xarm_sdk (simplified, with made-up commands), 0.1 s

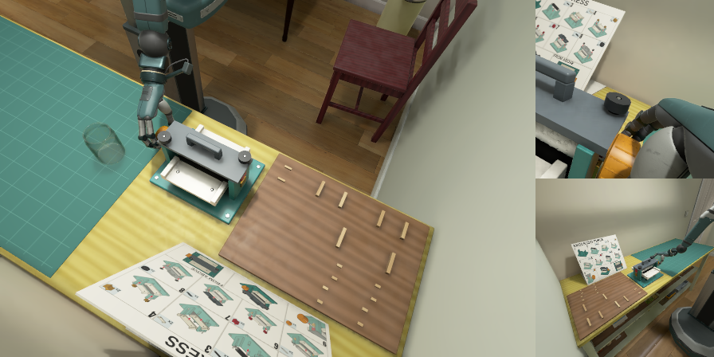R 310 -485 93, 41 -18 -89, 1 -98 21, 56, tips 15 12 124, 21 83 125, 4 83 125. Base. Camera 723 -803 790, -14 44 -89, 88 46 9
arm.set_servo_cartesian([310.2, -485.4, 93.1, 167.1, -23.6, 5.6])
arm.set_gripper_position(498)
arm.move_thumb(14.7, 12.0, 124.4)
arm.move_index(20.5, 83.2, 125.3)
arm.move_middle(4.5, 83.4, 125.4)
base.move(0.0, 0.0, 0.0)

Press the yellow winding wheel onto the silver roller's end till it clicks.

arm.set_servo_cartesian([306.1, -485.0, 94.0, 167.1, -23.6, 5.1])
arm.set_gripper_position(366)
arm.move_thumb(18.5, 51.6, 113.4)
arm.move_index(20.1, 56.2, 120.3)
arm.move_middle(5.0, 69.3, 122.4)
base.move(0.2, 0.0, 0.0)
